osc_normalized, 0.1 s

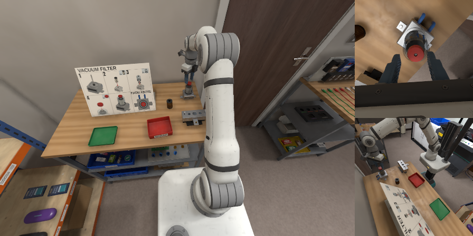R 698 3 152, 0 0 -100, 68 -73 0, 46. Camera -1 143 657, 61 -5 -79, -9 -100 0

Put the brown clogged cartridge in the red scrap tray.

[-0.057, 0.088, 0.046, 0.001, 0.000, 0.136, -0.27]
